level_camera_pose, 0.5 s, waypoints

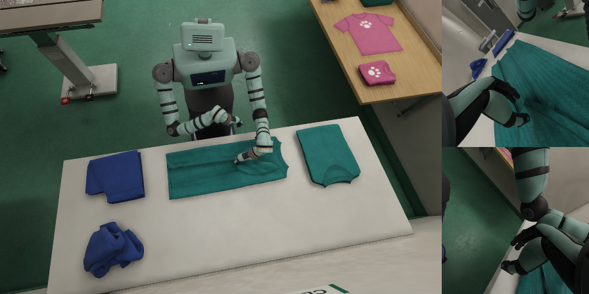R 76 1079 575, 1 100 0, 99 -1 17, 34, tips 12 16 104, 18 62 106, 3 62 105. L 112 1079 354, 1 100 -1, 97 -1 26, 34, tips 13 -16 105, 18 -62 105, 4 -63 105. Base. Camera 1147, 0 93 37, 100 0 0
R519770394501600500599499517034t500500500i500500500m500500500 L528770338501600499597499526034t500500500i500500500m500500500 B500500500

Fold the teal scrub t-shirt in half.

R520770394500600500599500517034i500501500 L529770338500600500597500526034 B557618499
